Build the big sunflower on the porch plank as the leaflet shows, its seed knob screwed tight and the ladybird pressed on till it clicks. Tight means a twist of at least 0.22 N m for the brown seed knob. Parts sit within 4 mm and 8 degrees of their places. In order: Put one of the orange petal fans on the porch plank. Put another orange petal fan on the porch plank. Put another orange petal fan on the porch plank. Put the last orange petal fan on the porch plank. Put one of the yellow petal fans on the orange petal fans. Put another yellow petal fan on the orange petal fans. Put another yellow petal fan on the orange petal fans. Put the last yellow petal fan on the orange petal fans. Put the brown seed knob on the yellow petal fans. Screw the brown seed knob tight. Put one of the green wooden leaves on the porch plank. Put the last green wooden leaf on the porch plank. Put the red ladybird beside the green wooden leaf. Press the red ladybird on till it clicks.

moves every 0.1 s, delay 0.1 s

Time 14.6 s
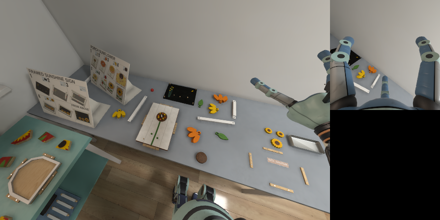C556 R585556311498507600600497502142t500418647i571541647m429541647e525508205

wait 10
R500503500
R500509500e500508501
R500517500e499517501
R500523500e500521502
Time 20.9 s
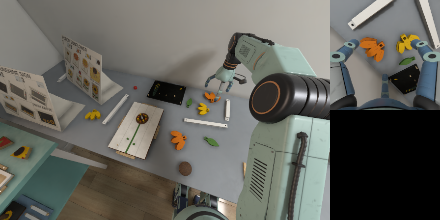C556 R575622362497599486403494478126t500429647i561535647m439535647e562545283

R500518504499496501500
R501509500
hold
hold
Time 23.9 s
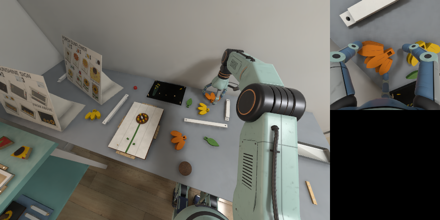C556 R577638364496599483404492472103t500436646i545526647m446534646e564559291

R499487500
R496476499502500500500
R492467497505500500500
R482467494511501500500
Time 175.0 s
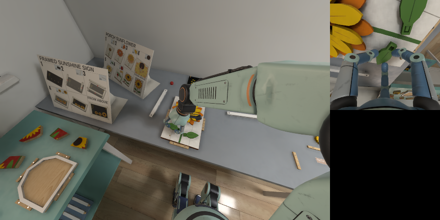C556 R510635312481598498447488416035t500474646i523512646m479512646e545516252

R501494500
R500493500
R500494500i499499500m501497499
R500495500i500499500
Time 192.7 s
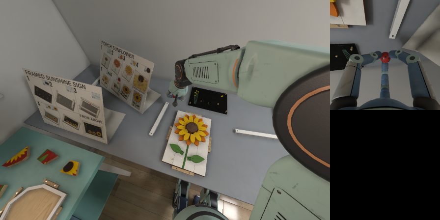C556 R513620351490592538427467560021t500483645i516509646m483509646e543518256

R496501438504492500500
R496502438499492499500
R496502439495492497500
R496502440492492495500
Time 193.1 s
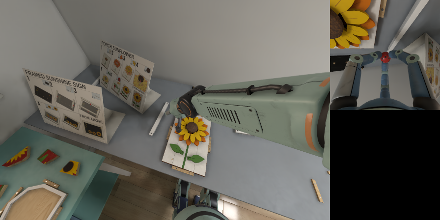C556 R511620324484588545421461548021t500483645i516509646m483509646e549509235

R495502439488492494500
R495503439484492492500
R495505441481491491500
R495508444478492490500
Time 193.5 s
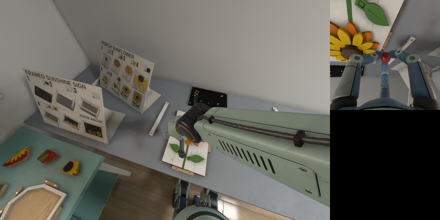C556 R509621297488595530413475543020t500483645i516509646m483509646e555507222

R495514454480493491500
R496521466484495493500
R498521479490497496500
R499516492495499498500t500507497i488495494m512493494
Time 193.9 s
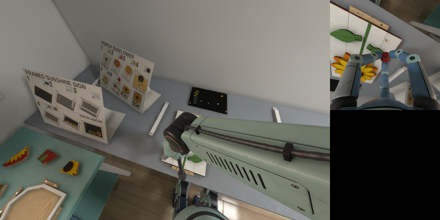C556 R508626276498600504407497537020t500483645i516509646m483509646e553507225

R500509498
hold
hold
hold
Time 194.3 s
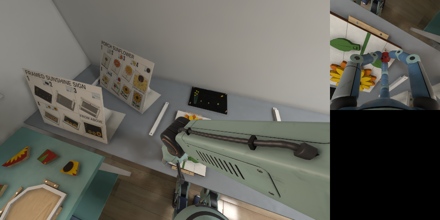C556 R508631274500600500407500537020t500483645i516510646m483509646e551507229

hold
R500501499
R500502497
R500504496
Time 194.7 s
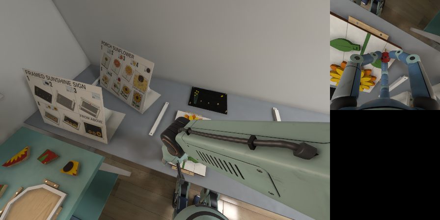C556 R508631274500600500407500537020t500483645i516510646m483509646e551507229

R500506497
R500507498
R500507500i490494495m513494494
R500507500
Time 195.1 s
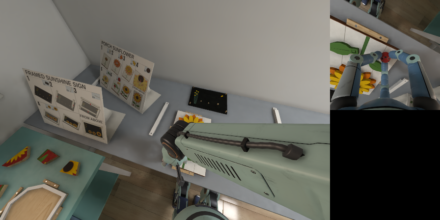C556 R508634273500600500407500537020t500483645i516510646m483509646e550508230

R500507500
R500505500
R500503500t500505498i491495496m511495495
Rt500503499i493497497m509497496
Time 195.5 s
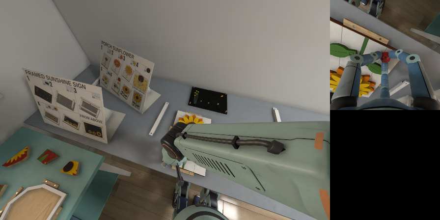C556 R508636273500600500407500537020t500483645i516509646m483509646e549508232

hold
Ri492497497
Rm508496496
Ri494498498m506497498
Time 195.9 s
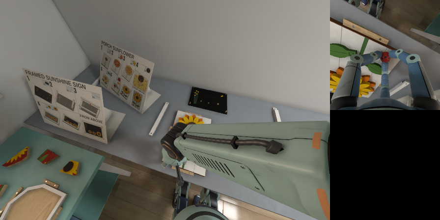C556 R508636273500600500407500537021t500483646i517509646m484509646e548508232

Rt500501499i498499499m502499499
Rt500499500i501500500m499501500
Rt500497500i503502500m497502500
Rt500497500
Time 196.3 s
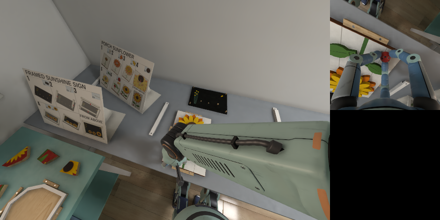C556 R508636273500600500407500537025t500481646i519510646m482510646e548508232

hold
Rt500497500
hold
Rm499501500
R500498500i501501500
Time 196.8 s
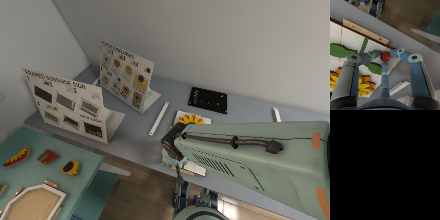C556 R508636273500600500407500537030t500477646i520511646m480511646e548508232

R500495500m499501501
R500492500
R500490499t500505500i495498500m504498500
R500491499t500502500i498499500m502498499
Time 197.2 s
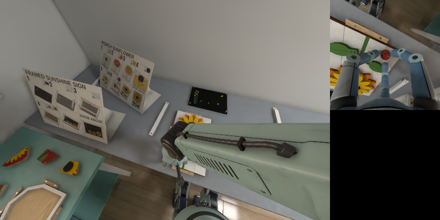C556 R508634273500600500407500537031t500477646i521512646m479512647e550508230

R500493500500499500500t500508497i490494496m511493495
R500495500t500504500i496498500m504498500
R500497500t500502501i498499501
R500500500t500501502i500500502m500500502
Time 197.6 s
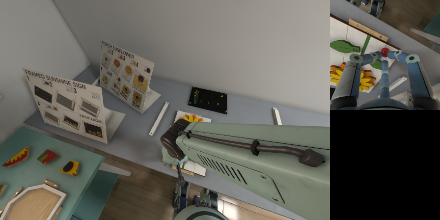C556 R508631272500600500407500536016t500484645i514508645m486508645e551507228

R500503500t500499500m500499500
R501505500t500509496i489493494m511493494
R501506500t500502500i498499500m502499500
R500508500t500506498i493496496m507496497
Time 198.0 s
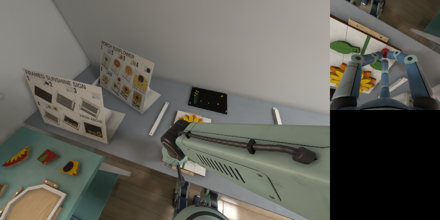C556 R508632272500600500407500536007t500488644i509505644m491505644e551507229

R499509500t500511495i487493492m513493492
R500510500t500501500i498500500m501500500
R501513499500500500500t500498501i497500500m503500500
hold
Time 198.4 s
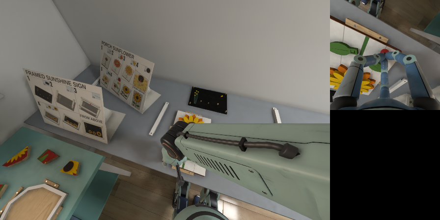C556 R507634273500600500407500536003t500491643i510504643m491504643e550508230

hold
R501504500
R501497500m502501500
R500493501501500500500t500493501i503503501m497504501
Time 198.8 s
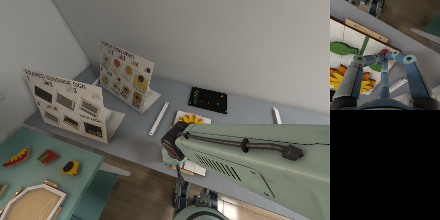C556 R508633273500600500407500536004t500490644i510504644m491504644e550508230

R499490502503500502500t500483503i514509503m485509503
R497487503504500503500t500477502i522513503m478513503
R496483505505500504500t500482501i518511502m481511502
R495479507507500505500t500490500i511507500
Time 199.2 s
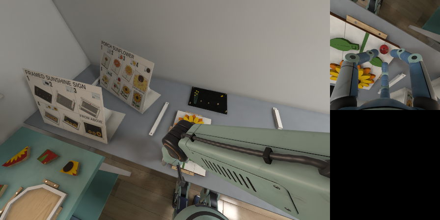C556 R507629274497600505407495536040t500470647i524513647m476514646e553507226

R494475508509500506500
R493470509511500508500
R493467510511500509500
R493468509511500508500
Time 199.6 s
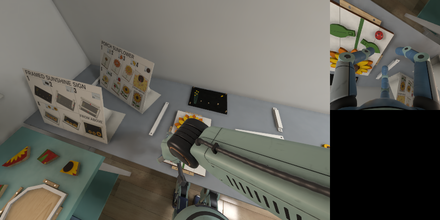C556 R504617278487597519408481534056t500464647i531518646m469518647e560506216

R493471509510500507500
R494476508508500506500
R495480507507500506500
R497485504506500504500
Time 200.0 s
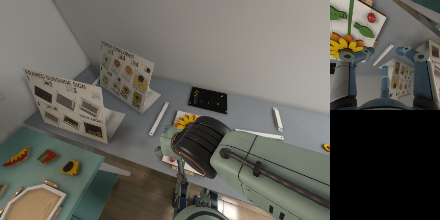C556 R501605282477592532411467531056t500464647i531518646m469518647e568508207

R498491502504500502500
R498495502
R499498501501500501500
hold
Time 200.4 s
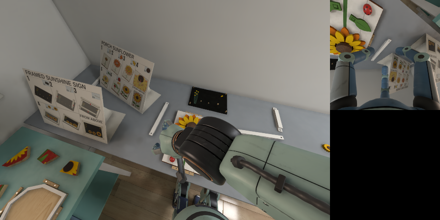C556 R499601283474590536412463529056t500464647i531518646m469518647e571508204

hold
hold
R500500501
hold
R500500500
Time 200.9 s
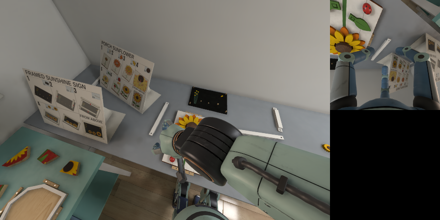C556 R500601284474589537412462529056t500464647i531518646m469518647e571509203

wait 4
R500500499
hold
hold
hold
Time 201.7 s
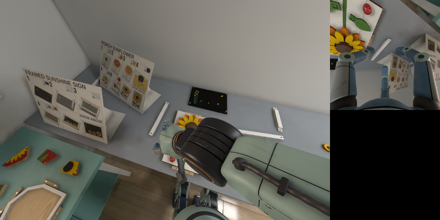C556 R500601283474589537412462529056t500464647i531518646m469518647e571509203

hold
hold
hold
hold
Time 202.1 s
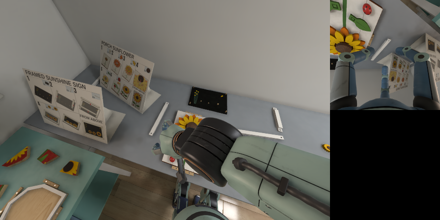C556 R500601283474589537412462529056t500464647i531518646m469518647e571509203

hold
hold
hold
hold
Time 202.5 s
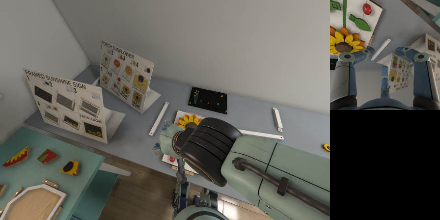C556 R500601283474589537412462529056t500464647i531518646m469518647e571509203

done
